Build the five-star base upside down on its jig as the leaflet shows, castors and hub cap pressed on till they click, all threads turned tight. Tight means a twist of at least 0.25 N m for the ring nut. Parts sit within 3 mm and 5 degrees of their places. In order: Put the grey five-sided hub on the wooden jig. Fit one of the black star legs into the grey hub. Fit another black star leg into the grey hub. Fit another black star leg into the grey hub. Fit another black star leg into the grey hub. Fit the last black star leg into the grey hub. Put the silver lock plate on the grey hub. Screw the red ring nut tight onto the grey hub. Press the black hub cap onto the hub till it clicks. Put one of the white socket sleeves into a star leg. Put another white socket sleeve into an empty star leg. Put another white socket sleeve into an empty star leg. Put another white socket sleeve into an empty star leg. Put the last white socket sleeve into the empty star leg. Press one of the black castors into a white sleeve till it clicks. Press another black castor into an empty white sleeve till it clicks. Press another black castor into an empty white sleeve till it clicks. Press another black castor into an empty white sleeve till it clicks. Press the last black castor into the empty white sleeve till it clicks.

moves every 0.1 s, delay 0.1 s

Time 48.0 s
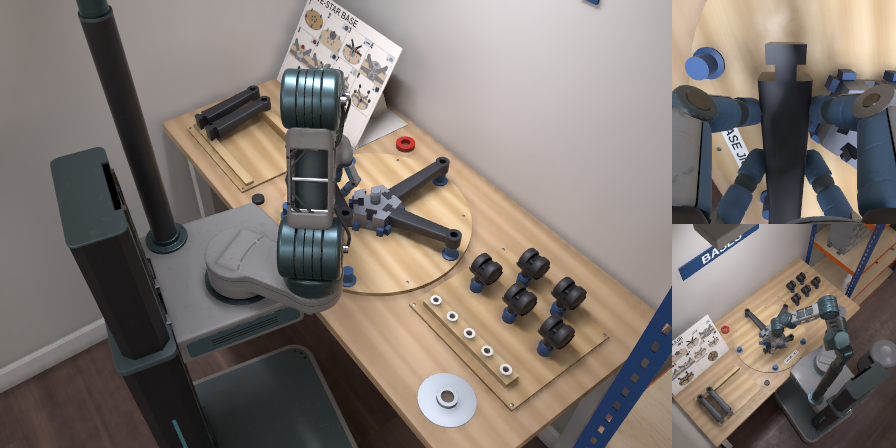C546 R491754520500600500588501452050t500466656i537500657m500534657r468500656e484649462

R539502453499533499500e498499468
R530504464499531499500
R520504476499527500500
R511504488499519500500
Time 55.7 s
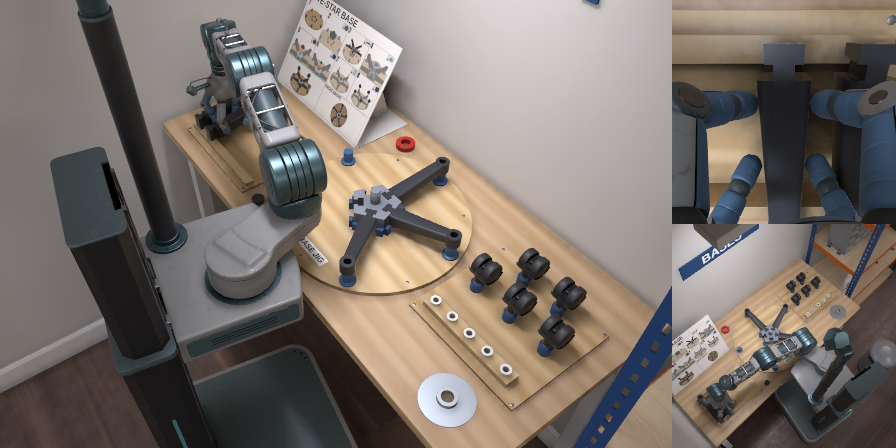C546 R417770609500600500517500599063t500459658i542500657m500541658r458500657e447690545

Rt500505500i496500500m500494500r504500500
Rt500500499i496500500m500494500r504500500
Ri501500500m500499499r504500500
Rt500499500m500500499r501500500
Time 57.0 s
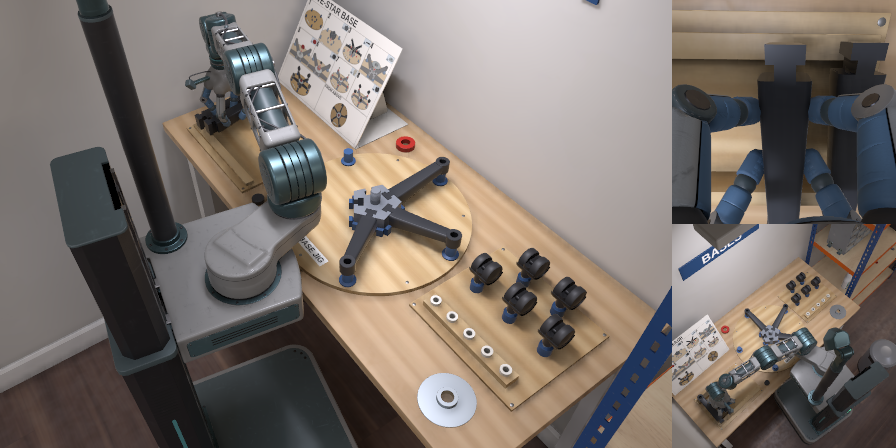C546 R417764609500600500514500599049t500465656i536500657m500533657r467500656e447687544

R513485484500470500500
R523492473500465500500
R531494465500464500500e528483467
R538495456500466500500e532479459
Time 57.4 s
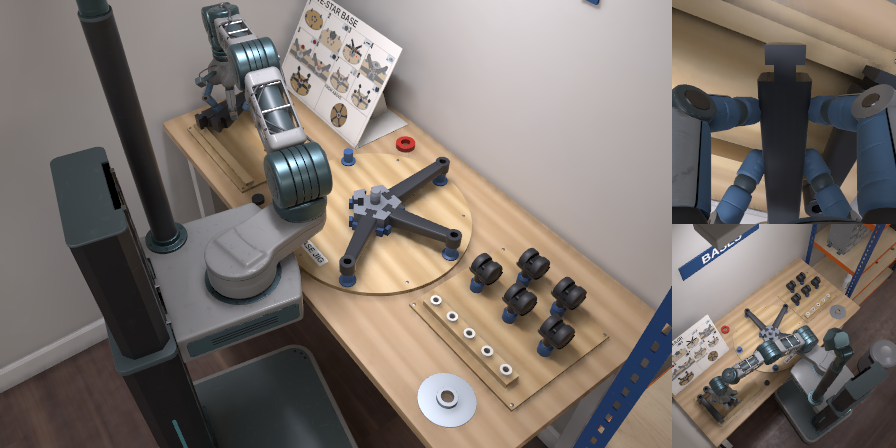C546 R423756603500600500475500597049t500465656i536500657m500533657r467500656e452680537

R542496451500469500500e534477453
R543496450500471500500
R542497451500471500500
R540498453499469499500
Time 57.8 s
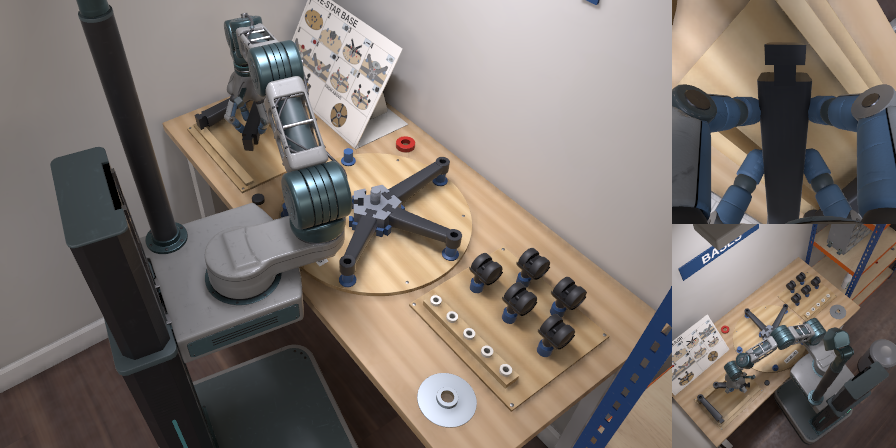C546 R439755583500600501434499575049t500465656i536500657m500533657r467500656e465671518

R539498455499466499500
R538498457499464499500
R538498457499465500500
R539498455500468500500
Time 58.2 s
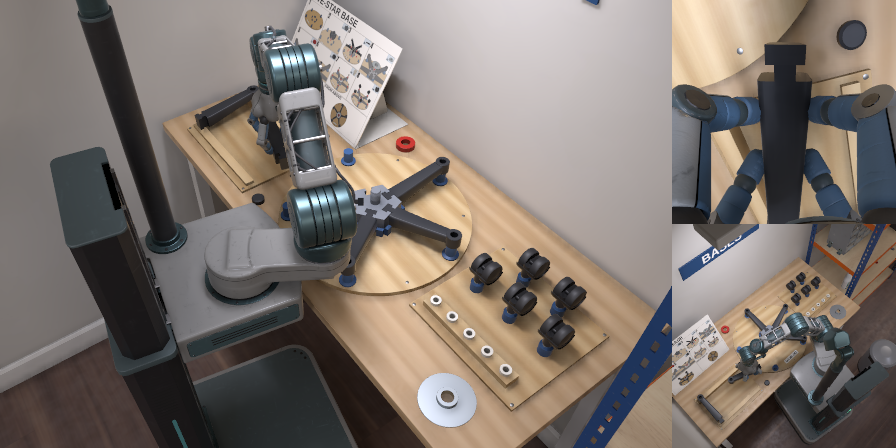C546 R456755564500600501406500535049t500465656i536500657m500533657r467500656e475662499

R541499452500470500500
R543499450500470499500
R543500451499469499500e512488456
R539501455499467499500
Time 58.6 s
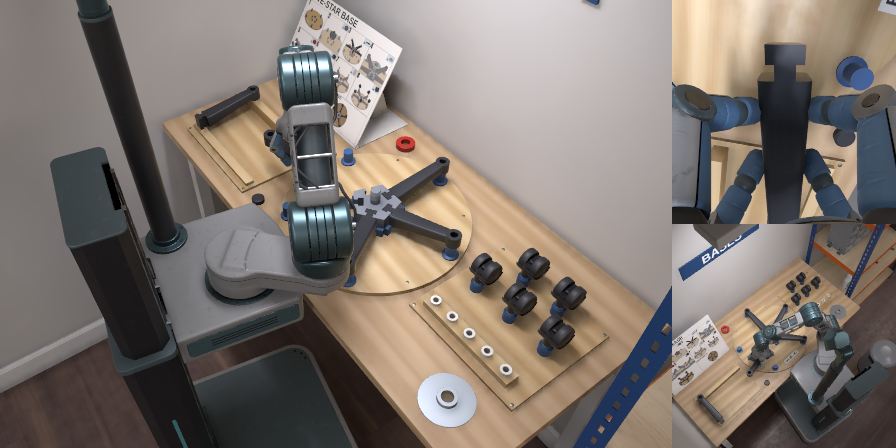C546 R473754544500600501401500490049t500465656i536500657m500533657r467500656e482654481

R533503460499466499500
R524504472500469499500
R516504483500474500500
R509503491499481500500
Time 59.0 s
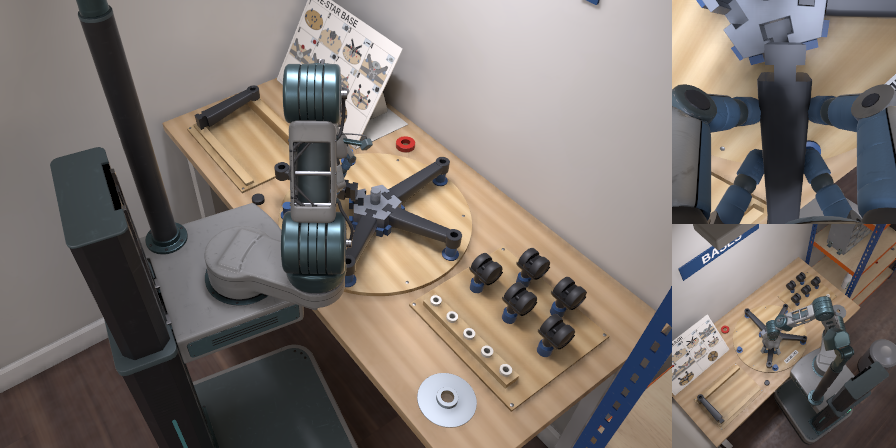C546 R487756528500600500416500445049t500465656i536500657m500533657r467500656e485650467

R504503496499488500500
R501502499
hold
hold
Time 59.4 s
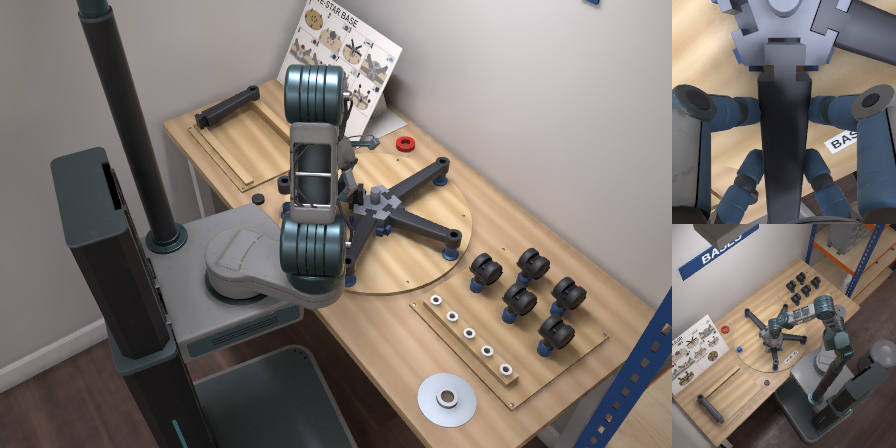C546 R489757525500600500429500430049t500465656i536500657m500533657r467500656e486650466

hold
R500502500500499499500i452501470m499451466r546501470
R500505499499498499500
R500509499
R500511500
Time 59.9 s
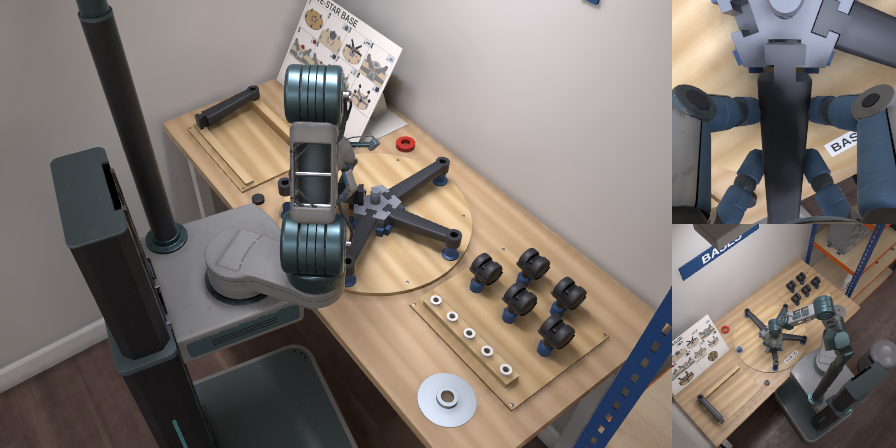C546 R489758525501600499429500429049t500465656i536500657m500533657r467500656e485650467

R500515500
R500518500
R500519500
R500516500i452501470m499451466r546501470
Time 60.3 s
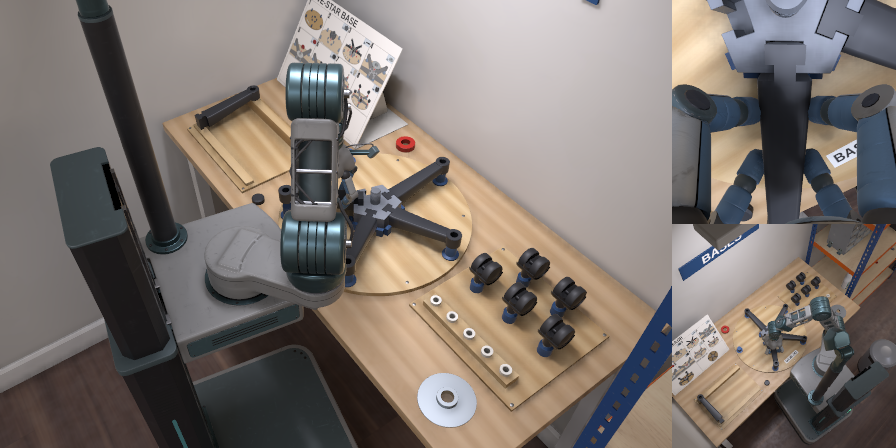C546 R490765525501600499430500429049t500465656i536500657m500533657r467500656e486652471

R500508499i452501470m499451466r546501470
R500502499i452501470m499451466r546501470
Ri452501470m499451467r546501471
R500500500i452501470m499451467r546501471
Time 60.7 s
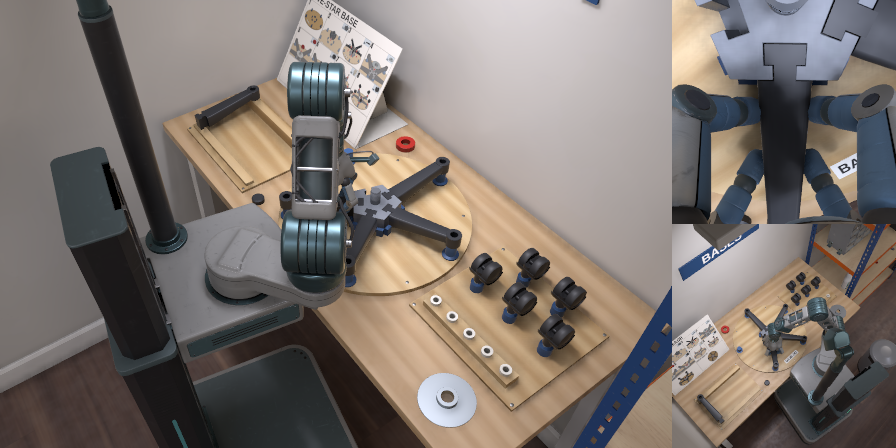C546 R490769525501600499430499429049t500465656i536500657m500533657r467500656e486654474

Rt500525489i462501480m499461477r537501480
Rt500509497i486500495m500485494r513500495
Rt500499500i501500500m500501500r499500500
Rt500497500i503500500m500503500r497500500
Rt500496500i504500500m500504500r496500500
hold
Rt500498500i502500500m500502500r498500500
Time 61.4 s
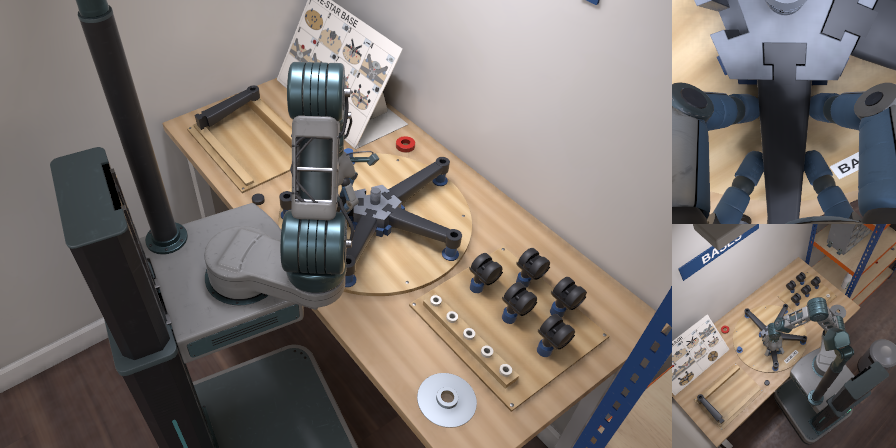C546 R489769525501600499430500429057t500461656i540500657m500537657r463500657e486654474

hold
R500499500
R500491500m500504500r497500500
R500482500501502501500i501500500
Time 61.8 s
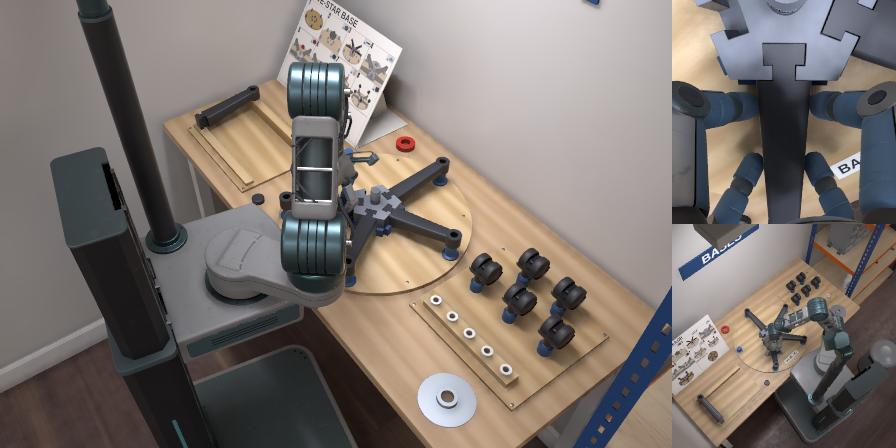C546 R490769525501600499430500429061t500459656i542500657m500538657r461500657e486654474

R498476502501511501500t500499500m500504500
R495473505501521501500t500498501r498500501
R488473514500529500500i501500501r498500501
R481475523499534500500e494502505
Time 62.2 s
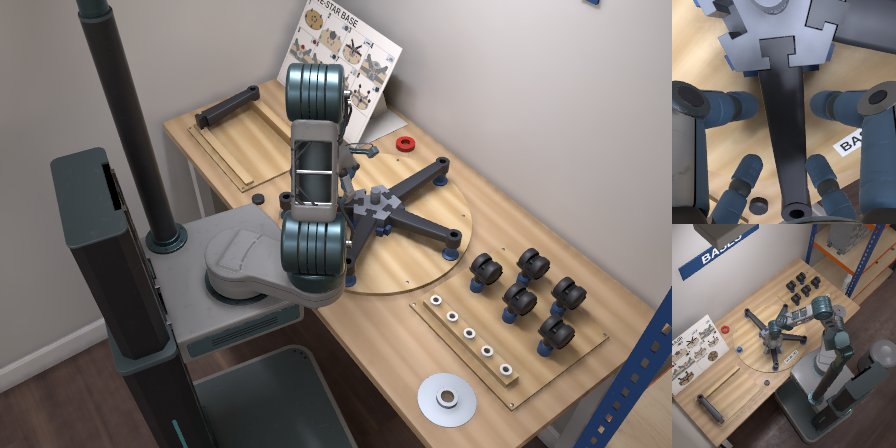C546 R489760526500600500419500441066t500458657i542500657m500543657r458500657e486651468

R472481534499536500500
R465486542500536500500
R459493549500533500500
R457498551500530501500
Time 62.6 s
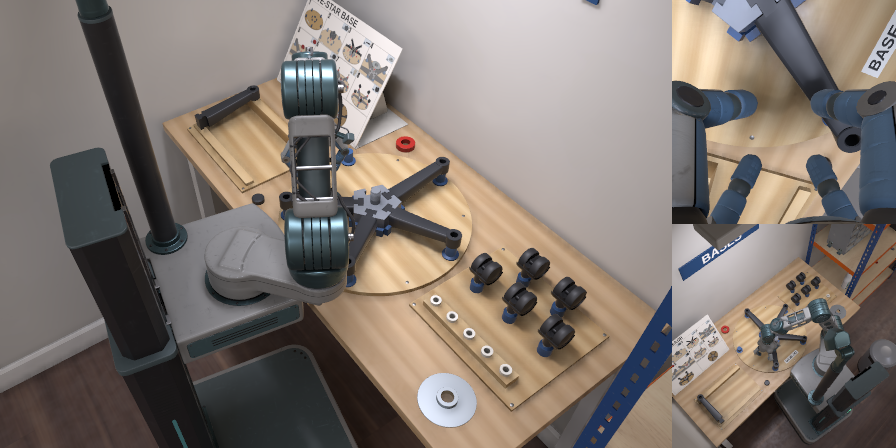C546 R478751539500600500401500488067t500457657i543500658m500543657r457500657e483652475

R456501551500530501500
R456503551501531500500
R456505552501532500500e479524547
R456505551501534501500
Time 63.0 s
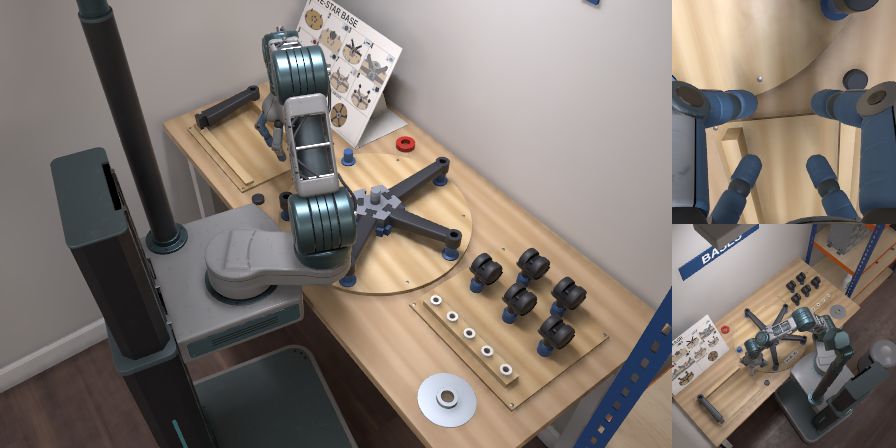C546 R459751561500600500405500532067t500457657i543500658m500543657r457500658e476659496

R457505551501534501500
R457505552501534500500
R457505551500532500500
R457504551501530500500
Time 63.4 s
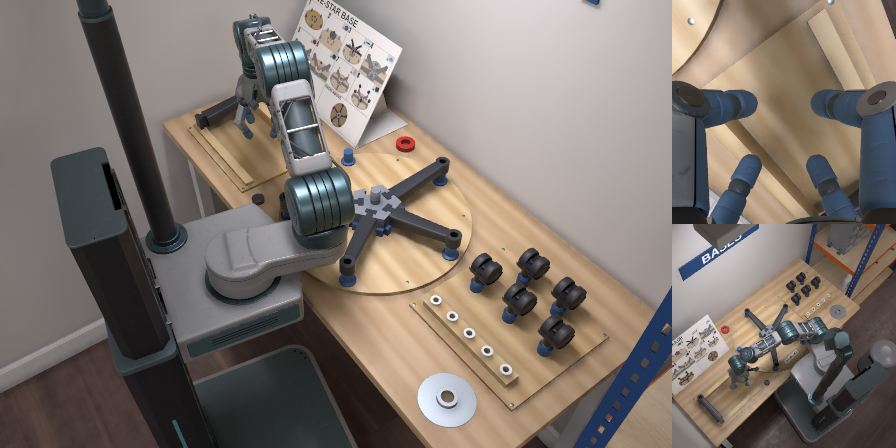C546 R441753583500600500432500573067t500457657i543500658m500543657r457500658e466670517

R457505551501526500500
R456506551501524500500
R457507551501527500500
R459508548502530500500
